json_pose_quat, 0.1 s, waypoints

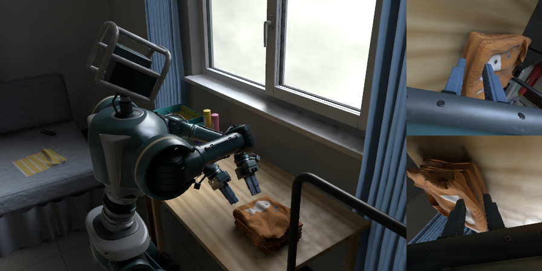R 394 -36 820, 26 -63 -73, 9 77 -63, 28. L 506 -36 820, -3 -69 -73, 2 -73 69, 28. Base. Camera -288 -1025 1674, 45 79 -42, 86 -51 -5
{"right": {"position": [0.394, -0.036, 0.820], "rotation": [0.141, -0.002, 0.929, -0.341], "gripper": 0.028}, "left": {"position": [0.506, -0.036, 0.820], "rotation": [0.369, 0.929, 0.002, -0.019], "gripper": 0.028}, "base": [0.000, 0.000, 0.000]}

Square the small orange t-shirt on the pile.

{"right": {"position": [0.391, -0.019, 0.829], "rotation": [0.141, 0.002, 0.930, -0.340]}, "left": {"position": [0.506, -0.019, 0.827]}, "base": [0.000, -0.001, 0.000]}
